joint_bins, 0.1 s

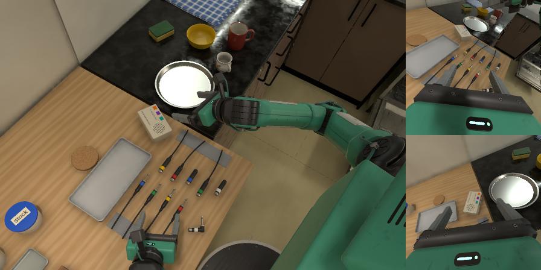R joints 28 40 -35 131 -165 82 54, 582 -205 208, 82 9 -57, 2 -99 -11, 110. L joints 0 34 -19 141 -131 63 -5, 420 96 165, 47 -72 -51, -81 -58 8, 80. Torso joints 716. Camera 244 223 999, 26 -41 -87, -77 -64 7

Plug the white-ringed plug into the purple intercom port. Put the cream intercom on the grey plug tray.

153 134 97 123 130 129 151 255 125 123 123 128 116 130 130 185 128
